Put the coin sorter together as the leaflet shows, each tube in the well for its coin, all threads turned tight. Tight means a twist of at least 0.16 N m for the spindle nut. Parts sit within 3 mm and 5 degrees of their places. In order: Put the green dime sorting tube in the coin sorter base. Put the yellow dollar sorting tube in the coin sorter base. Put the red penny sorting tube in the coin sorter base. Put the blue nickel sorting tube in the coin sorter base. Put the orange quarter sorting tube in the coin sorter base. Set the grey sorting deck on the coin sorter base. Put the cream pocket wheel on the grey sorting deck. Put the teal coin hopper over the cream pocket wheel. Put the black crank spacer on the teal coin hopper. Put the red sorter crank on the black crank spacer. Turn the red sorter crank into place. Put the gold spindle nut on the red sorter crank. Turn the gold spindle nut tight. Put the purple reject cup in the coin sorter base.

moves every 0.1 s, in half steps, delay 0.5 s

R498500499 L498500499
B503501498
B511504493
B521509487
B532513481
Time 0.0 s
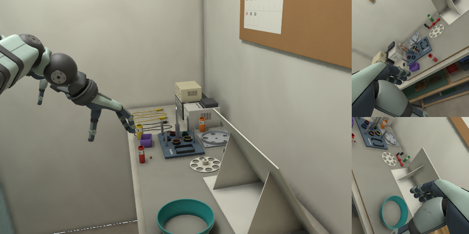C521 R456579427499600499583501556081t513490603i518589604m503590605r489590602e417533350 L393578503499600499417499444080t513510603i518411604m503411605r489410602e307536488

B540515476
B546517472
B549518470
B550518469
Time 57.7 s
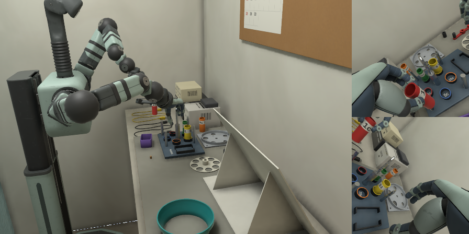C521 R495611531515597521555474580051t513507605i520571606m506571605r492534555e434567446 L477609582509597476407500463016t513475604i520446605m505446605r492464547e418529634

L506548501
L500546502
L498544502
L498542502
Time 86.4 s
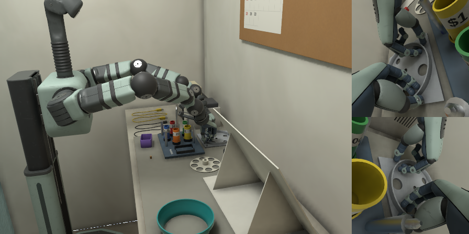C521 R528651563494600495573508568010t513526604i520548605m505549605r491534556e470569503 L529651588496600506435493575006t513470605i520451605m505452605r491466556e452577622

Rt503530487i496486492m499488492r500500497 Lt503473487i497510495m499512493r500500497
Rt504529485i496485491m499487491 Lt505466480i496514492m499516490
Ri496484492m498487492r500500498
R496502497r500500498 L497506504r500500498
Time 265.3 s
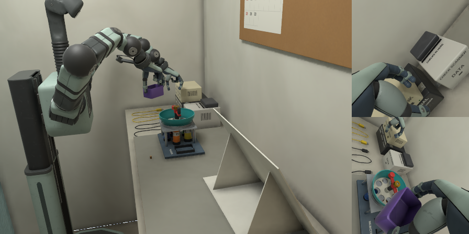C521 R476580543500600500574500567065t513501605i520579605m505579605r492535547e432538465 L493610646500600500402500483045t512490605i520432605m506432605r491466555e407543665

R556578508500530500500
R548578506500526500500
R534574504500520498500
R524568504500514498500
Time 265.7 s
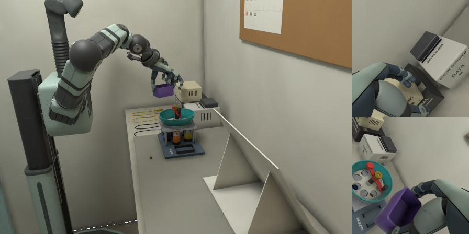C521 R489586542500600500591500542065t513501605i520579605m505579605r492536547e437536472 L493610646500600500402500483045t512490605i520432605m506432605r491466555e407543665

R514560502500508498500
R508556501500506500500
R504552501
R500548498
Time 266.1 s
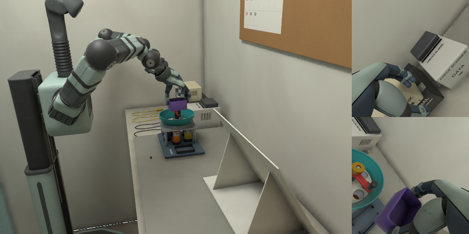C521 R499601544499600500597501524065t513501605i520579605m505579605r492536547e446539480 L493610646500600500402500483045t512490605i520432605m506432605r491466555e407543665

R498544500
R498544500
R498544500
R498544500
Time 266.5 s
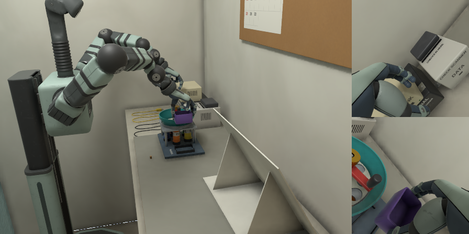C521 R503616544500600500598500518065t513501605i520579605m505579605r492536547e452543483 L493610646500600500402500483045t512490605i520432605m506432605r491466555e407543666

R498544498
R498544498
R498544500
R498540500
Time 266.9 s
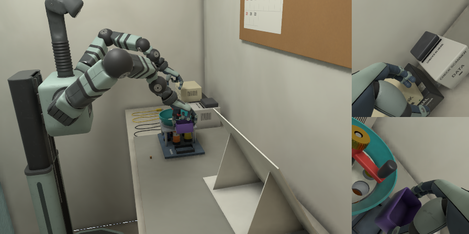C521 R503625544500600500598500518065t513501605i520579605m505579605r492536547e455547484 L493610646500600500402500483045t512490605i520432605m506432605r491466555e407543666

R498524500
hold
hold
hold
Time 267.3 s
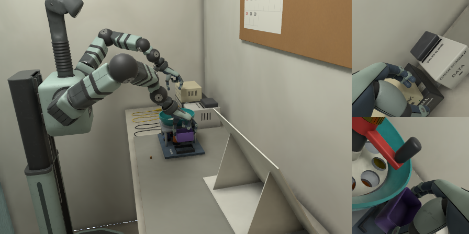C521 R503634544500600500598500518065t513501605i520579605m505579605r492536547e459552486 L493610646500600500402500483045t512490605i520432605m506432605r491466555e407543666

R499500496507500505500
R501500494512500510500e496520465
R501502492514502513500
R501502492514502515500
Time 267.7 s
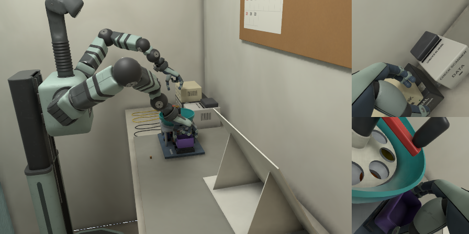C521 R503638544500600500598500518065t513501605i520579605m505579605r492536547e460553486 L493610646500600500402500483045t512490605i520432605m506432605r491466555e407543666

R501500492514500515500
R499502494514500513500
R499508496509500508500
R499514496
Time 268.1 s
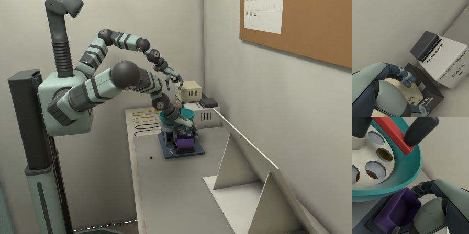C521 R503638543492599508598506518065t513501605i520579605m505579605r492536547e459556481 L493610646500600500402500483045t512490605i520432605m506432605r491466555e407543665

R505512495
R512506492
hold
R505502495
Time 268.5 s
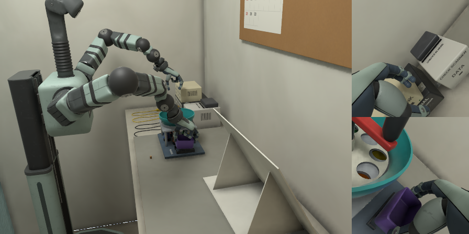C521 R503639542484597516598513518065t513501605i520579605m505579605r492536547e458559475 L493610646500600500402500483045t512490605i520432605m506432605r491466555e407543665

R500504498495502495500
R498506500490502490500t498517500i499494500m500496500r500501500
R498508502486500487500
R495508503486500487500
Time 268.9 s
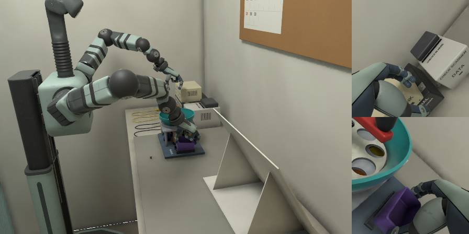C521 R504640542484597516597513519065t514499604i520577606m505577605r492536547e458560475 L493610646500600500402500483045t512490605i520432605m506432605r491466555e407543665

R495510503488500486500
R495510503488500488500
R495510505490500490500
R495512507
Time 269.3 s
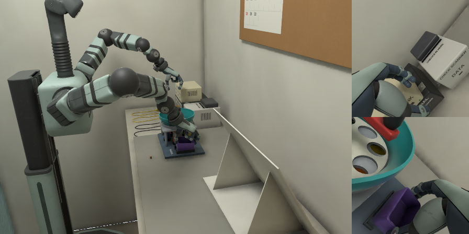C521 R504641542490599510598508518065t513499604i520577605m506577605r492536547e459559478 L493610646500600500402500483045t512490605i520432605m506432605r491466555e407543665

R495514505496500497500
R495514503
R495512503500500500500
hold
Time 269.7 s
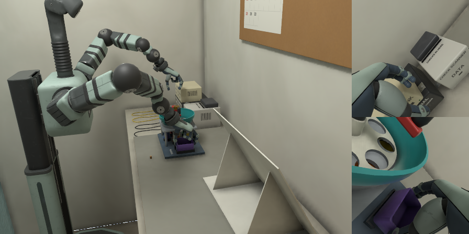C521 R503642542498600502598501517065t512499604i519577605m505577605r492536547e461557484 L493610646500600500402500483045t512490605i520432605m506432605r491466555e407543665

hold
R499504504
R499500506t503517501i501493501m500495500
R497500506
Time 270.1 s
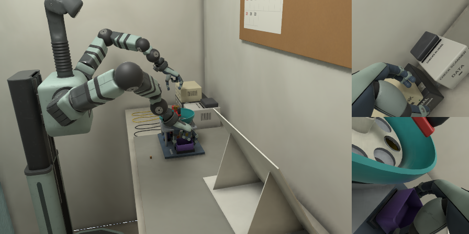C521 R502643543500600501599500517065t510500604i519578605m505578605r492536547e461557485 L493610646500600500402500483045t512490605i520432605m506432605r491466555e407543665

R495500503
hold
R496504501
R495506503
R497508504
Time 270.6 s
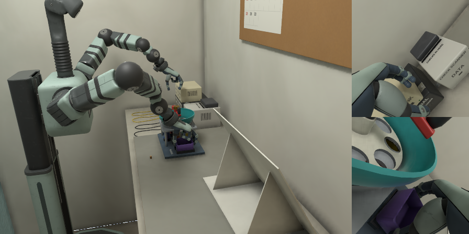C521 R502643543499600501599500517065t511500604i519578605m505578605r492536547e461556486 L493610646500600500402500483045t512490605i520432605m506432605r491466555e407543665

R497510506
R499512508
R498512510
R498514510t504517500m500494500
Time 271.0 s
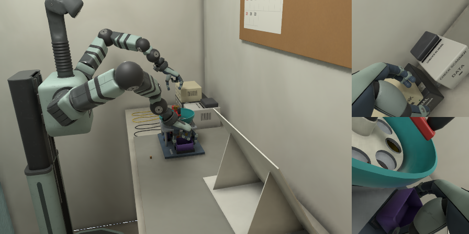C521 R502643544500600501599500517065t511501604i519579605m505579605r492536547e461556486 L493610646500600500402500483045t512490605i520432605m506432605r491466555e407543665

R499514508
R499512506t506517501
R499512506
hold
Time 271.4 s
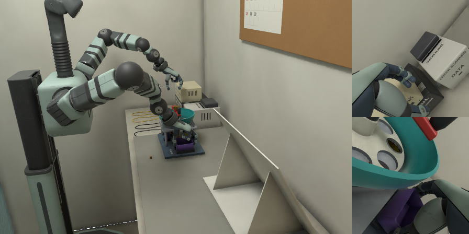C521 R502644544500600501599500517066t510500604i519578605m505578605r492536547e462557487 L493610646500600500402500483045t512490605i520432605m506432605r491466555e407543665

hold
hold
R499504506t502509501i500496500m500497500
R499500506t499500500i500499500m500500501
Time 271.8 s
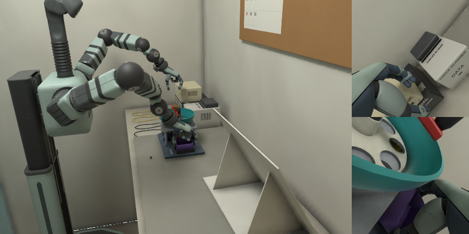C521 R502644545500600501599500517066t511500604i519578605m505578605r492536547e462557487 L493610646500600500402500483045t512490605i520432605m506432605r491466555e407543665

Rt499499500i500501500m500501500
hold
Rt501500500i500501500m500501499
R500500500t501500500i500501500m500502500
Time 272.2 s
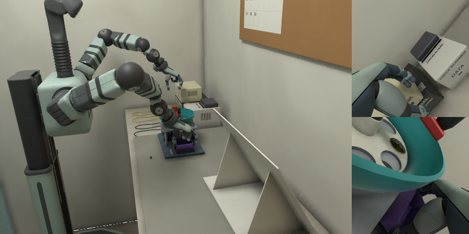C521 R502644545500600501599500517066t512499604i519578605m505578605r492536547e462557488 L493610646500600500402500483045t512490605i520432605m506432605r491466555e407543665

R501496494508500501500t501495500i500505500m500505500
R500492490516500503500t501493499i500505500m500508500r500499504
R500492488520500503500t502493499i500504500m501507500r500497505
R500494488524500504500t501497500i501504500r500498506
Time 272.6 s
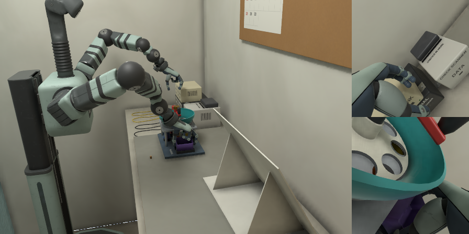C521 R502644546499600501599500517070t510497604i519580605m505579605r492536547e462557488 L493610646500600500402500483045t512490605i520432605m506432605r491466555e407543665

R500494488526500504500i501502500r500499504
R500494488524500502500t500502501r500500503e480534440
R500496490524500502500
R500498490524500504500
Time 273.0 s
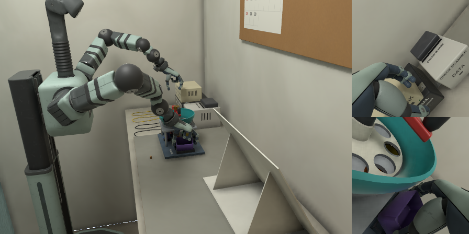C521 R503643544498599510599501517081t512491603i519586605m505587605r492535550e460558480 L493610646500600500402500483045t512490605i520432605m506432605r491466555e407543666

R499498494r500500501
R498498498506500501500
hold
R498500502500500500500
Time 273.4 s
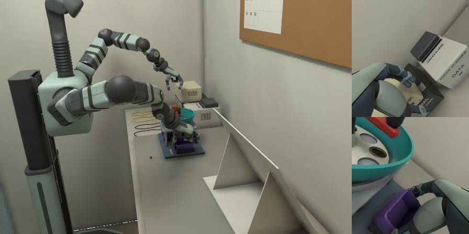C521 R503642543495596528599500517081t512490604i520588605m505588605r492534555e456565468 L493610646500600500402500483045t512490605i520432605m506432605r491466555e407543666

R498502500t500501501i500498501m500499500
R498502500504504499500t500503501
R496504499510508500500t500508502i500496501m500496500r500500498
R496504501512510500500t500501500i500501500m500499500r499500500
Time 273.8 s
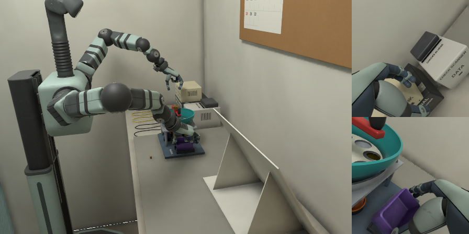C521 R503641542494594535599500517081t512491604i520588605m505588605r492534555e454567464 L493610646500600500402500483045t512490605i520432605m506432605r491466555e407543666

R496504501512510500500t500498500i500504499r500500501
R496504501512510500500r500500501
R496504501512510500500i500501500
hold
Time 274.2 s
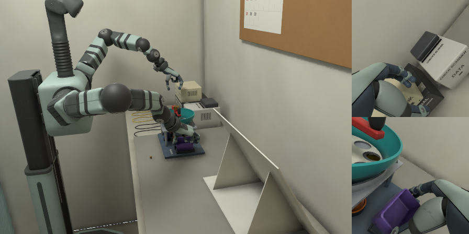C521 R503642542495592538599500514078t513494605i520584606m505587605r492534555e453568463 L493610646500600500402500483045t512490605i520432605m506432605r491466555e407543666

hold
R498500500500502500500
hold
hold
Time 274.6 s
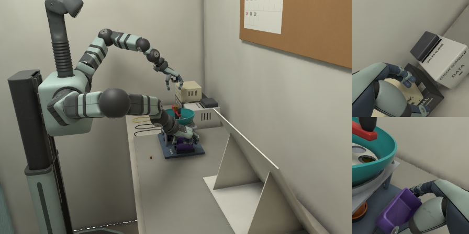C521 R503642543498589546600499506081t513492604i520587605m505586605r492534556e452571461 L493610646500600500402500483045t512490605i520432605m506432605r491466555e407543666

Rt500503501m500499500
Rt500507501i500496500m500495500
Rt500510500i500492500m500492500
Rt500511500i500490500m500490500
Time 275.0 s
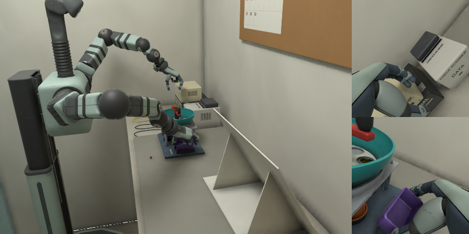C521 R503642543499588547600499505081t513493604i520586605m505586605r492534556e452571461 L493610646500600500402500483045t512490605i520432605m506432605r491466555e407543666

Rt500503500i500496500m500500499
Rt500504501i500500501m500499500r500500499
Rt501512502i499497501m500496500r500500497
Rt501516501i499494501m500492500
R498498500i499493501m500493500r500500498
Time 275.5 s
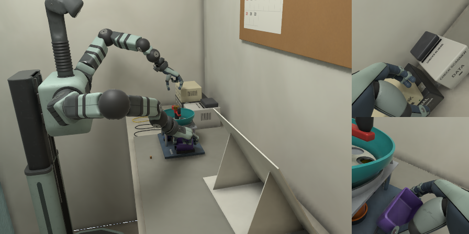C521 R502642543498588547600499505068t513500605i520580606m505580605r492534556e452571461 L493610646500600500402500483045t512490605i520432605m506432605r491466555e407543666

R500488502498498500500t501516500i500492501m500492500r500500498
R500480502494496499500r500500498
R500482502484494497500t500516500r500500498
R499490504478492498500r500500498
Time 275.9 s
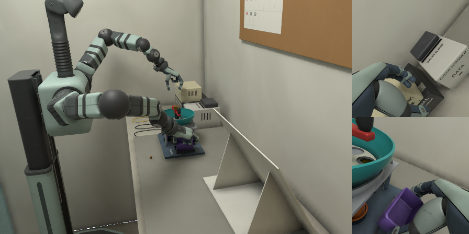C521 R502642543498588547600499505066t513501605i520580606m505580605r492534554e452571461 L493610646500600500402500483045t512490605i520432605m506432605r491466555e407543666

R497494506476490498500
R497496506474490498500r500501498
R497498504474490498500
R497498504476490498500
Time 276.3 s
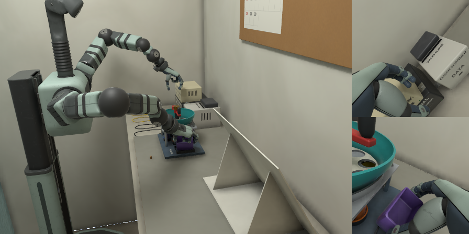C521 R503640543498590544600499507065t513501605i520580606m505579605r492534551e453568463 L493610646500600500402500483045t512490605i520432605m506432605r491466555e407543666

R498498502484494499500r500501498
hold
R498500500
hold
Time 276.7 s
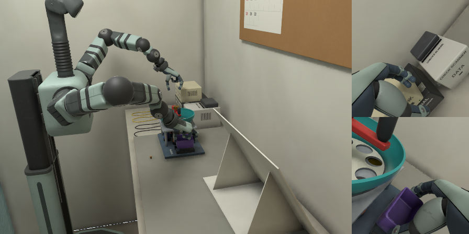C521 R502639544497596526599499515065t513501605i520580606m506579605r492535549e456561471 L493610646500600500402500483045t512490605i520432605m506432605r491466555e407543666

hold
hold
hold
hold
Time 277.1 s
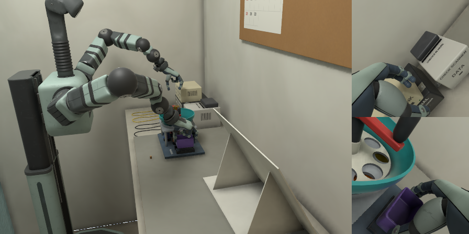C521 R502638544496598517598500518065t513501605i520580606m506579605r492536547e457559474 L493610646500600500402500483045t512490605i520432605m506432605r491466555e407543666

hold
R496502497506498499500
R495502495513498498500
R495502493516500499500
R497502493514500498500
R497508495508498499500
R496512497
